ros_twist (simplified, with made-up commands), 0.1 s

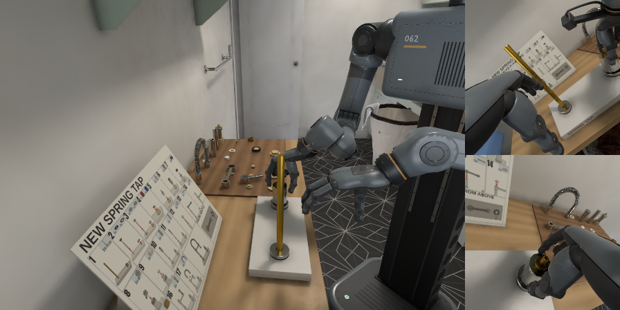R 477 -199 103, 19 4 -98, 28 -96 1, 37, tips 16 10 124, 27 82 125, 6 43 74, -13 40 66. L 541 47 184, 19 -18 -97, -68 68 -26, 96, tips 17 13 122, 29 -106 123, 6 -107 125, -18 -107 121. Base. Camera 983 374 570, -46 -78 -42, -85 53 -6

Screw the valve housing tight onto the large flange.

right_twist: {linear: {x: 0.008, y: -0.018, z: 0.000}, angular: {x: -0.02, y: 0.00, z: 1.85}}
right_gripper: {position: 0.037}
right_thumb: {thumb_x: 0.000, thumb_y: 0.000, thumb_z: 0.000}
right_index: {index_x: 0.000, index_y: 0.000, index_z: 0.000}
right_middle: {middle_x: 0.000, middle_y: 0.000, middle_z: 0.000}
right_ring: {ring_x: 0.000, ring_y: 0.000, ring_z: 0.000}
left_twist: {linear: {x: 0.000, y: 0.000, z: 0.000}, angular: {x: 0.00, y: 0.00, z: 0.00}}
left_gripper: {position: 0.096}
left_thumb: {thumb_x: 0.000, thumb_y: 0.000, thumb_z: 0.000}
left_index: {index_x: 0.000, index_y: 0.000, index_z: 0.000}
left_middle: {middle_x: 0.000, middle_y: 0.000, middle_z: 0.000}
left_ring: {ring_x: 0.000, ring_y: 0.000, ring_z: 0.000}
cmd_vel: {linear: {x: 0.000, y: 0.000}, angular: {z: 0.00}}
